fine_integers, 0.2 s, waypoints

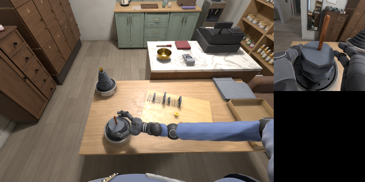R 498 125 949, 26 93 -26, 96 -23 12, 105, tips 0 -63 178, 15 70 178, -15 58 180. Base. Head 0 50. Camera 133 -6 1726, 64 0 -77, 0 -100 0
49765,12545,94946,-15632,-13542,-13199,10456,0,-6287,17757,1517,7049,17816,-1517,5789,17970,0,0,0,13,8717

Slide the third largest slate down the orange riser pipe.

49765,12345,93946,-15653,-13648,-13270,9028,0,-5286,17785,1517,7078,17812,-1517,4340,17942,31,-35,1,57,8720
